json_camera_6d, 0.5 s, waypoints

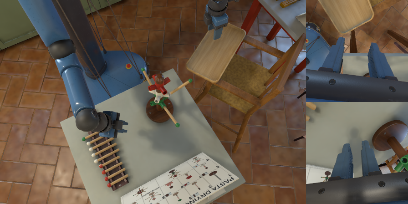R -122 104 968, 41 20 89, 10 -98 17, 20. L 256 -294 983, 15 36 92, 33 86 -40, 44. Base. Camera 1859, -3 -38 -93
{"right": {"position": [-0.122, 0.104, 0.968], "rotation": [-0.904, -0.023, 0.426, 0.104, -0.980, 0.168], "gripper": 0.020}, "left": {"position": [0.256, -0.294, 0.983], "rotation": [0.931, -0.365, -0.010, 0.332, 0.857, -0.395], "gripper": 0.044}, "base": [0.000, 0.000, 0.000]}

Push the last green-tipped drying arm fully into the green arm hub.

{"right": {"position": [-0.255, 0.124, 1.026], "rotation": [-0.835, 0.517, 0.189, -0.438, -0.832, 0.341], "gripper": 0.020}, "left": {"position": [0.256, -0.295, 0.983], "rotation": [0.931, -0.365, -0.011, 0.332, 0.856, -0.396], "gripper": 0.044}, "base": [0.000, 0.000, 0.000]}
